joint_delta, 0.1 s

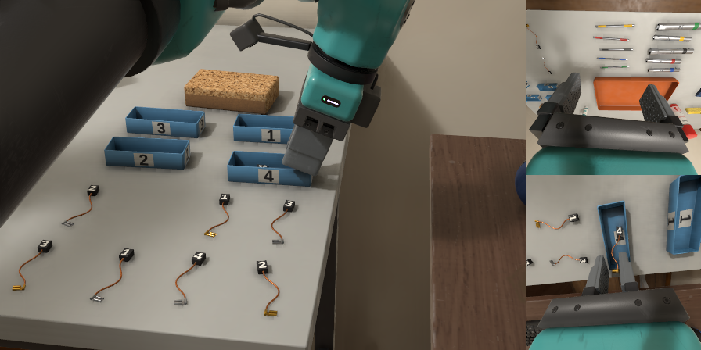R joints -1 64 55 -1 65 80, 791 -214 36, -7 33 -94, 98 20 0, 20. L joints -12 20 113 -25 54 28, 539 241 245, 0 0 -100, 0 100 0, 94. Camera 75 -432 432, 82 30 -49, 34 -94 -2

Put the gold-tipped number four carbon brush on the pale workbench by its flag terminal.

R510505481539518473500
